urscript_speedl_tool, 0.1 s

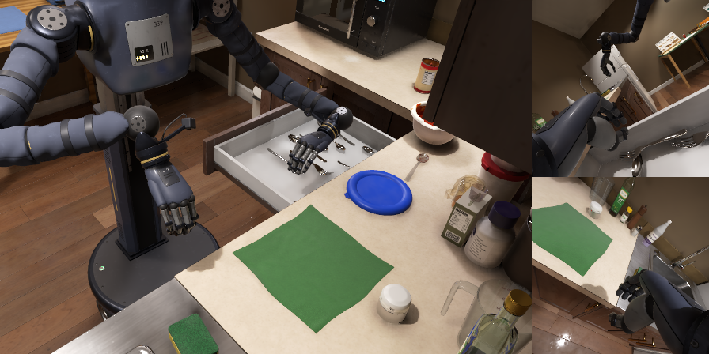R -134 718 719, 0 100 0, 66 0 -76, 34, tips 15 22 125, 21 71 126, 4 71 125, -12 72 122, -27 74 109. L 144 850 1094, -40 81 -44, 51 59 62, 6, tips 16 -38 122, 21 -58 125, 4 -61 125, -13 -63 121, -28 -65 109. Base. Camera 1741, 4 63 77, 100 -7 0

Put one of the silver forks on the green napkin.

speedl(in_tool([0.000, 0.000, 0.000, 0.00, 0.00, 0.00]), a=5) # right
rq_move(166) # right
set_thumb([0.000, 0.000, 0.000]) # right
set_index([0.000, 0.000, 0.000]) # right
set_middle([0.000, 0.000, 0.000]) # right
set_ring([0.000, 0.000, 0.000]) # right
set_little([0.000, 0.000, 0.000]) # right
speedl(in_tool([0.036, 0.059, 0.087, 0.38, 0.15, 0.29]), a=5) # left
rq_move(212) # left
set_thumb([0.000, 0.000, 0.000]) # left
set_index([0.000, 0.000, 0.000]) # left
set_middle([0.000, 0.000, 0.000]) # left
set_ring([0.000, 0.000, 0.000]) # left
set_little([0.000, 0.000, 0.000]) # left
set_base([0.000, 0.000, 0.00])
